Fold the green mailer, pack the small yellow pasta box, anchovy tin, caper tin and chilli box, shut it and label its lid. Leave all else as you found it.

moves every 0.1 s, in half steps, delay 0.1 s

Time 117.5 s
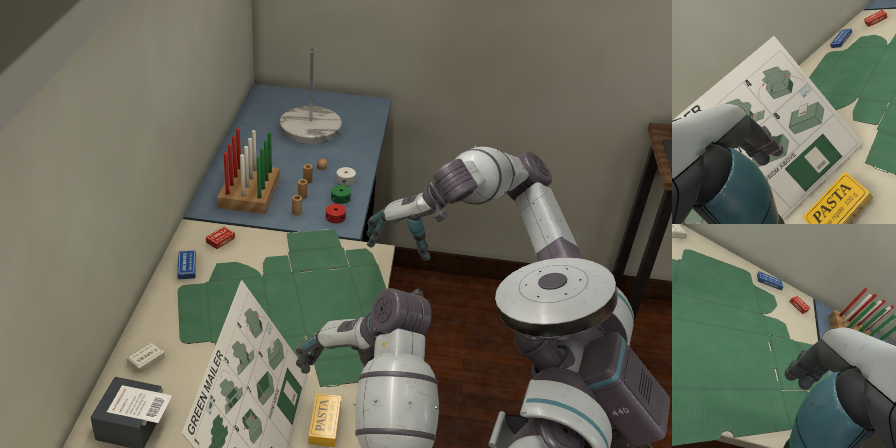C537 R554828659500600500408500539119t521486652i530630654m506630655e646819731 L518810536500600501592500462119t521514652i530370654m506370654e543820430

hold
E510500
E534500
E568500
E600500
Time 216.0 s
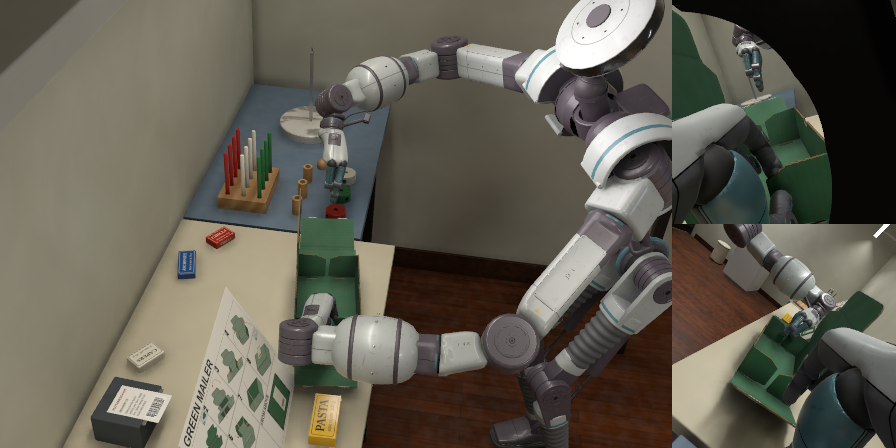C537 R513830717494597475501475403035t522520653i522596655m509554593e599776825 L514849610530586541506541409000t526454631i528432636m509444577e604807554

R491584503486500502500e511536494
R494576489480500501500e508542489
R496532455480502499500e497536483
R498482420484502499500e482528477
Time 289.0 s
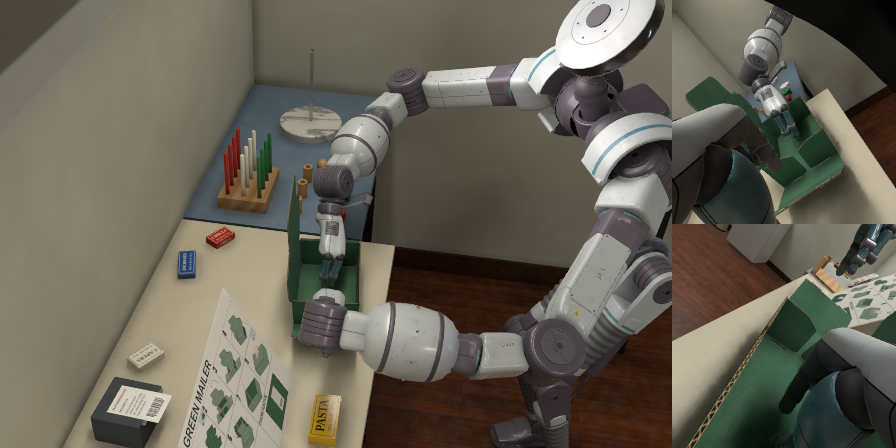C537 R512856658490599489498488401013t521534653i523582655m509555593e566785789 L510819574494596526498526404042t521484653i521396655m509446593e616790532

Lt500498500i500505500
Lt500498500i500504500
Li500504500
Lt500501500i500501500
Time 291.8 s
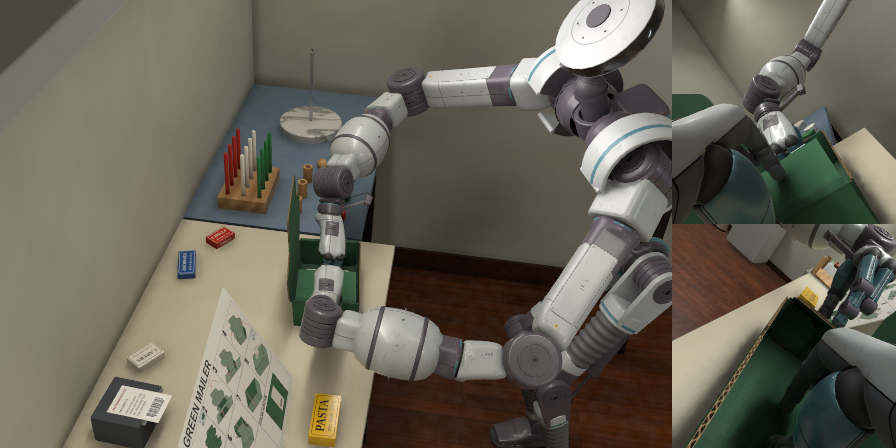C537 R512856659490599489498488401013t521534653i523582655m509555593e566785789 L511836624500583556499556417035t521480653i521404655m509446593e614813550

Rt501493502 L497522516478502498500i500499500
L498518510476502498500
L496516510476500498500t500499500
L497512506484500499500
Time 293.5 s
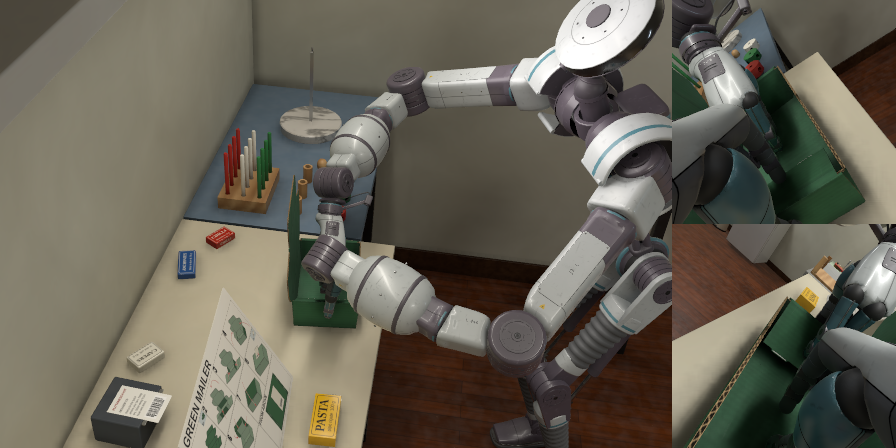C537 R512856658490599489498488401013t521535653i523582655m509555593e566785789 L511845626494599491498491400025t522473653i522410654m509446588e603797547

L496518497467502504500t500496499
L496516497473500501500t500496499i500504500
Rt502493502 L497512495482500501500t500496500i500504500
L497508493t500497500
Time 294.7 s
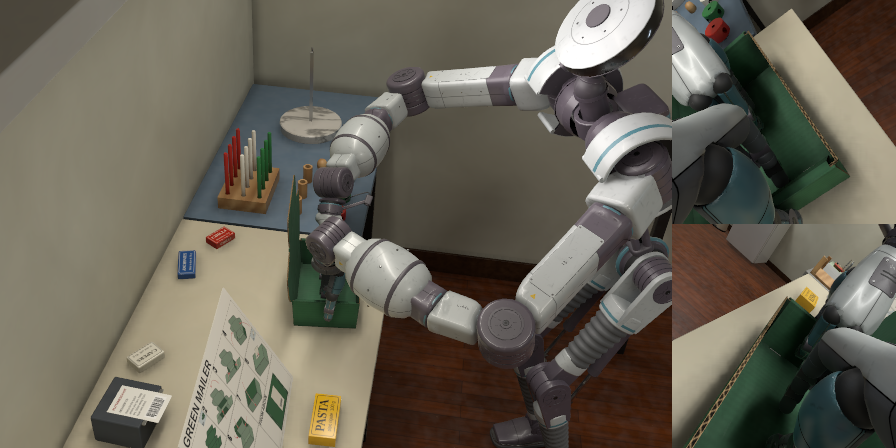C537 R512856659490599489498488401013t522535653i523582655m509555593e566785789 L511848624491595470498470405012t522464652i523416654m509446588e599794549

hold
Lt499498500
Rt499499501 Lt500496499i500504499
L500502500t500495499i500506499m500500499
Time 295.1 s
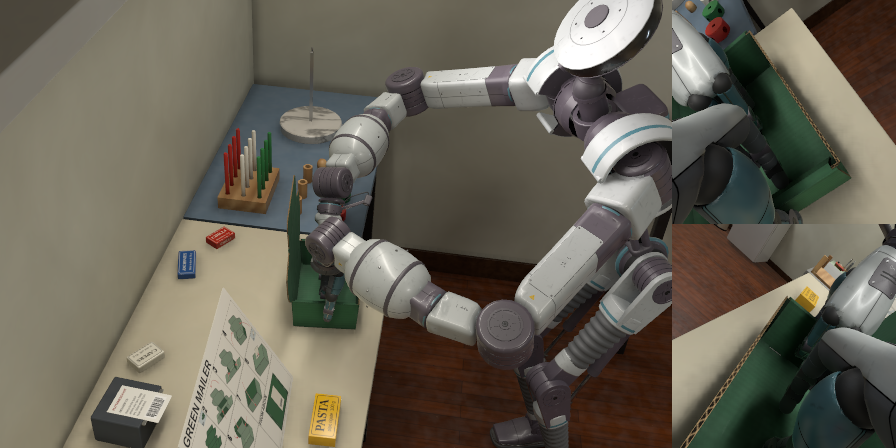C537 R512856658490599489498489401018t523530654i523582655m509555593e566785789 L511848624491595470498470405012t522464653i523418654m509446588e599794549

R500508502t499500500 Lt500494499i500507499
R502518502496500497500t499501500 L499504496504500501500t500494499i501508499m500500498
R504524503 L499506492508500499500t500492498i501509498
R504526503t499501500 L499506492506500499500t500490498i501510498
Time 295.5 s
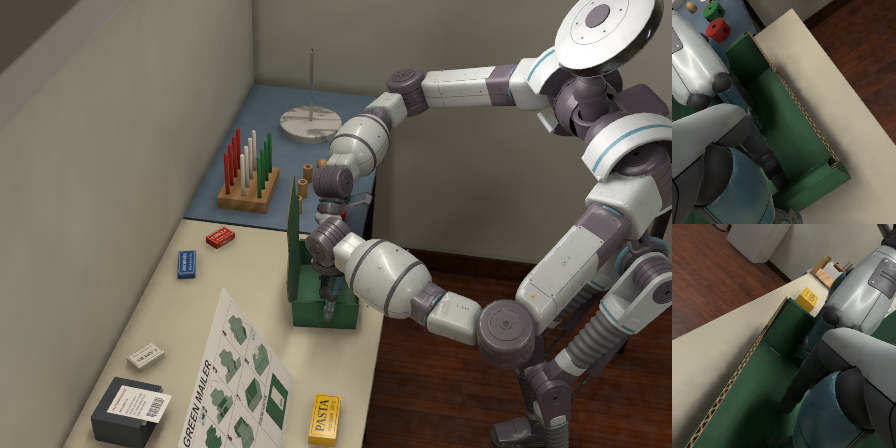C537 R512856659491599488498488401016t521532654i523582655m509555593e567786789 L511848623491596472498472404010t522463653i523419654m509446586e601795548

Rt500501500 L497506495504500499500i502512497m500500499
Rt501500500 Lt502490498i502513497
Rt502500500 Lt501489497i502514496m500499498
Lt501488496i502515496
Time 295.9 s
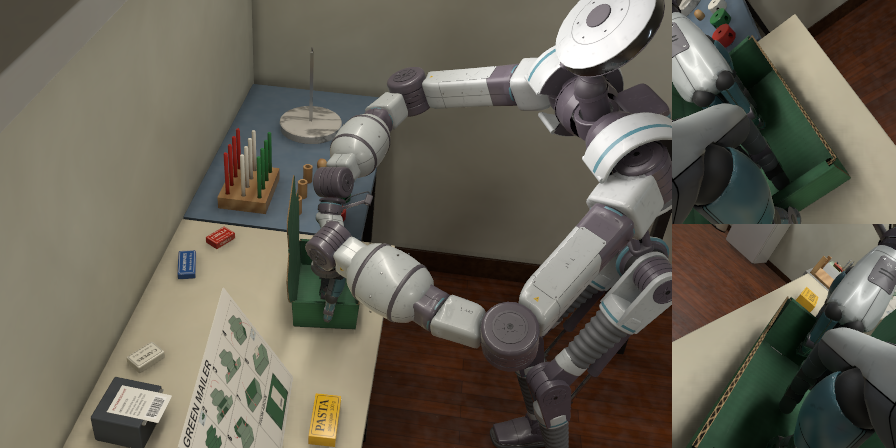C537 R513856659491599489498489401015t520533653i523582655m509555593e566785789 L511848623491596475498474403008t522461652i523420654m509445585e601795548

Lt501487496
Rt502501501 L498504498502500500500t502486496i503516496m500500499
L495502495512502502500
Rt503501501 L493502493518502503500t502484496i503518495m500500498
L495502491518500503500t501483495i502518494
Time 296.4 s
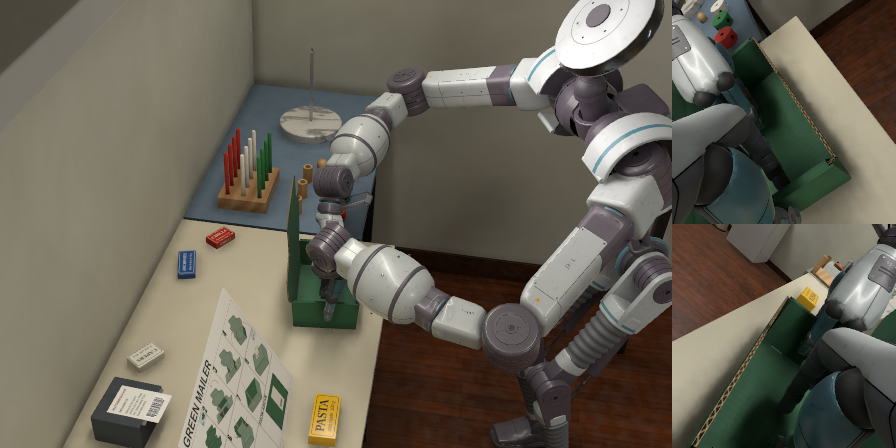C537 R513856659491599489498489401014t520534653i523582655m509555593e566785789 L511848623490597480498480402007t523461652i524421655m509445583e604797546

L495502491514500502500t501483495i502520494
L497502493512500502500t501483495m500500499
L495504495512500500500t502483495i504521493m500500499
R500524498t503501500 L495504495512500500500t502482494i504521492m500500499
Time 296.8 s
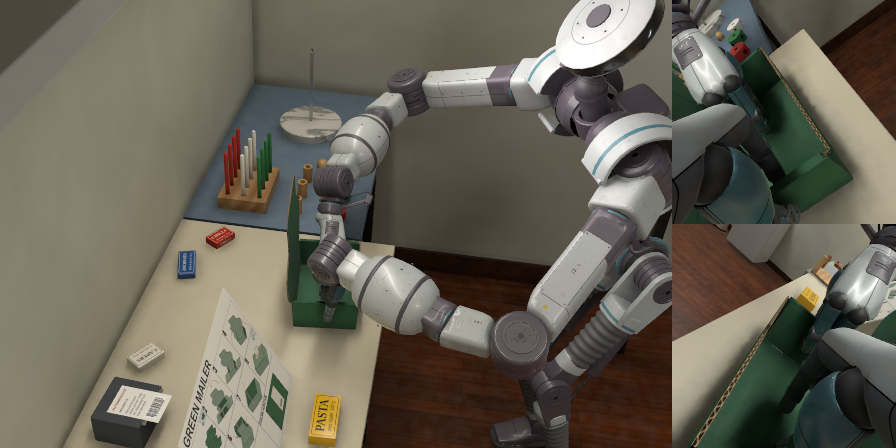C537 R512856659491599489498489401014t521534653i523582655m509555593e566785789 L511847622488599490498490401003t522458652i524423654m509445582e607799544

L497504493512500500500t502481494i504521493m500500499
Rt504502500 L497504493512500500500t501480493i503521492m500500499
L497504493510500500500
L497504495508500499500t501479492i503522491m500500499
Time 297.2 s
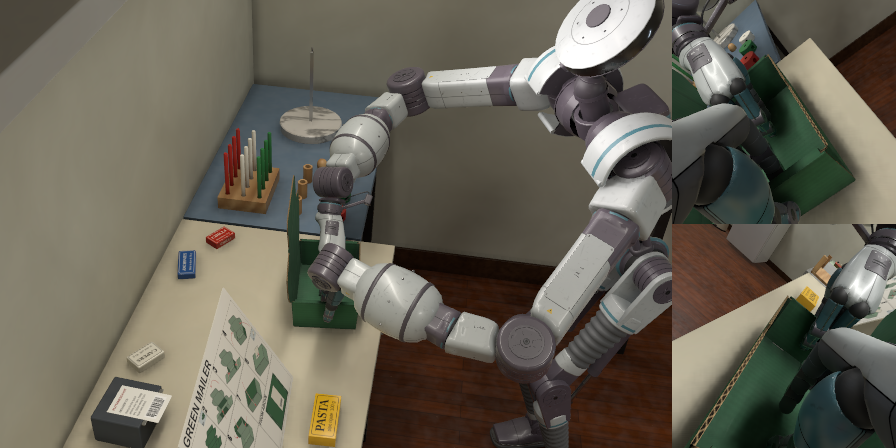C537 R512856659491599489498489401014t521534653i523582655m509555593e566785789 L511847622488599498498498400001t523456651i525426654m509444580e610801543

L497506495
L497506495504500499500
hold
hold
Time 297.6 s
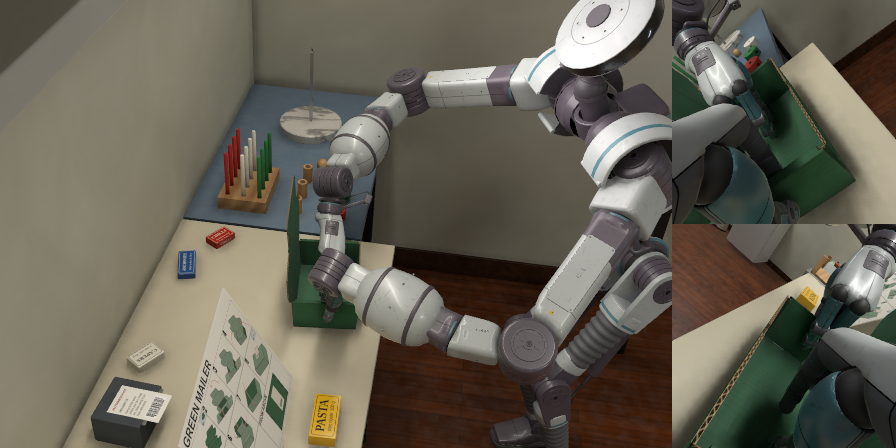C537 R512856659491599489498489401014t521534653i523582655m509555593e566785789 L511847621488599501498501400000t523455651i524426654m509443579e610801543

L494506499497500483500
L490508500493500468500
L488512500492500462500
L488516500494500464500
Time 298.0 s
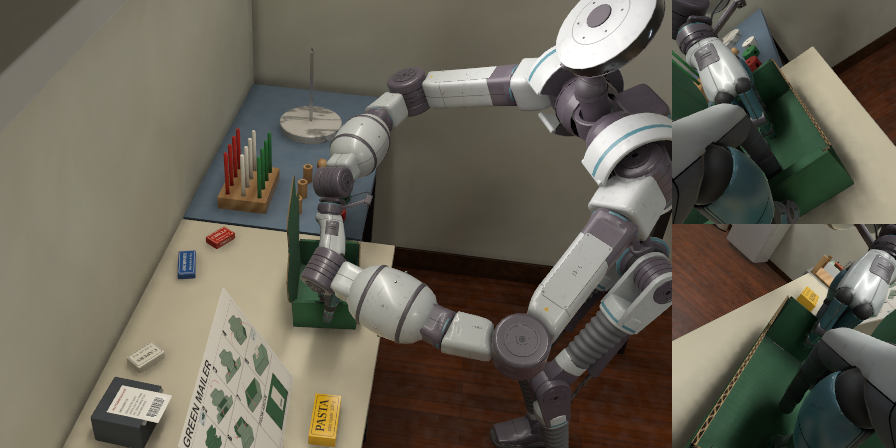C537 R512856659491599489498489401014t521534653i523582655m509555593e566785789 L510847621501600498498498400000t522455651i524426654m509444577e602799549

L490520498498498465500
L490524496500498467500
Rt505501500 L490526496498498475500
L493530495499498484500e482496519
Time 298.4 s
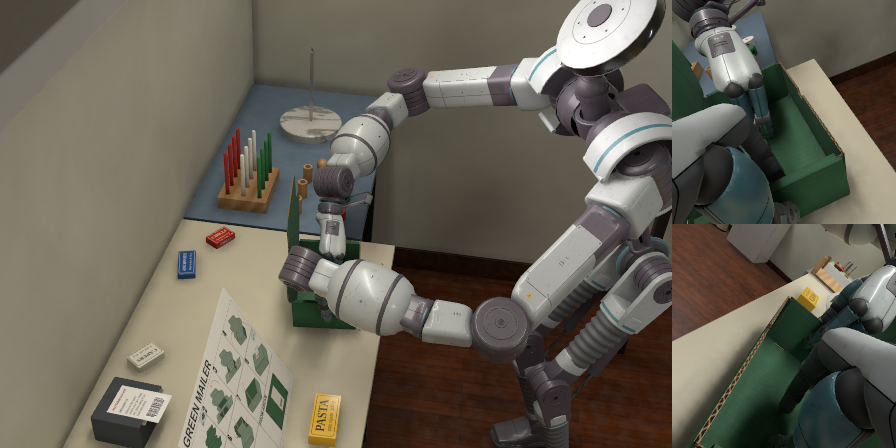C537 R513856659491599489498488401013t520534653i523582655m509555593e566786789 L510847622520598496498497400001t522458652i524429653m509444575e595797556

L493532493
hold
R499522496496500497500 L495530493501498492500
Rt506500501 L495528493503500494500
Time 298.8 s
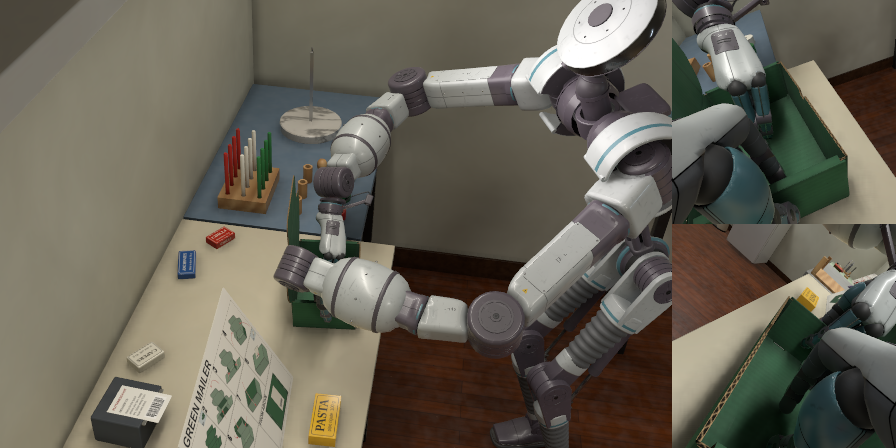C537 R513856659490599488498488401013t520535653i523582655m509555593e566786789 L510847622522598495498496400001t522458652i525429653m509444575e595796556

L495524493502500498500
L497520493502498502500
Rt506501501 L497516493501498504500
L499514494503500505500
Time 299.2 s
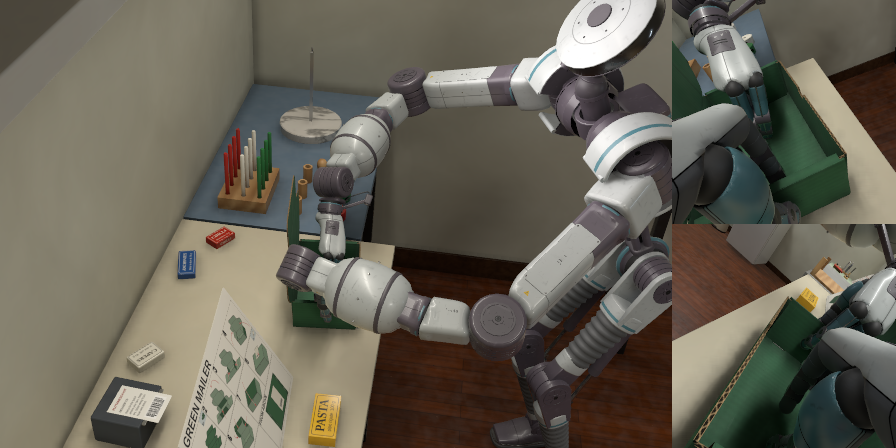C537 R512856659491599488498488401014t521534653i523582655m509555593e566786789 L510847622517598495498496400001t523458652i525429653m509443575e597797554

L499512494503500505500
L499510496501500506500
Rt505500500 L497508495501500506500
L497506495501500504500
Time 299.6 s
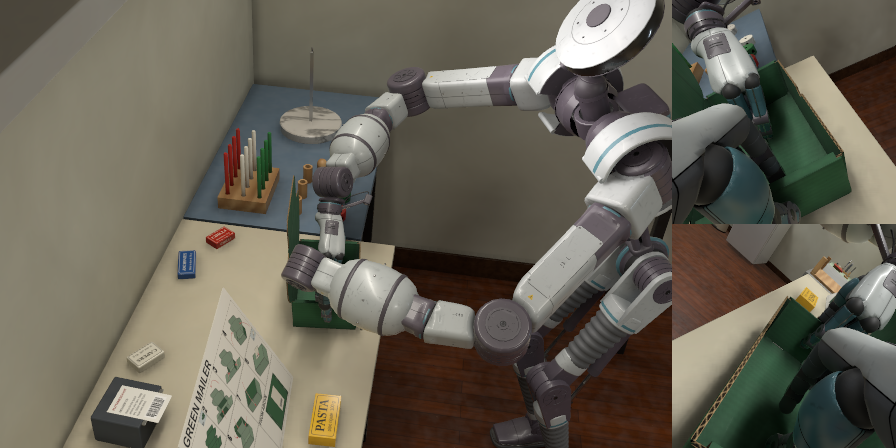C537 R512856659491599488498488401014t522534654i523582655m509555593e566786789 L510847622512599496497496400001t523457652i525429653m509444577e599797551

L497506495501498504500
L499504496
hold
Lt502477492i503520492
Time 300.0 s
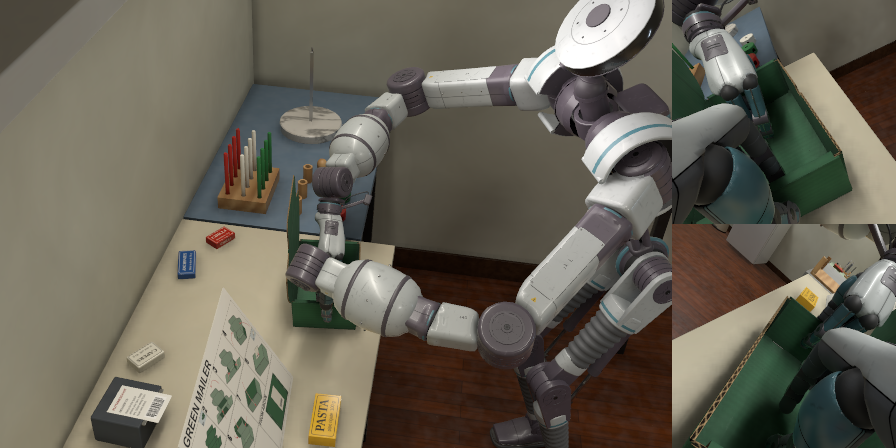C537 R512856659491599488498488401014t522534653i523582655m509555593e566786789 L510847621509599496498496400000t522457652i525429653m509444577e600797550

Rt504500500
hold
hold
Rt503500501
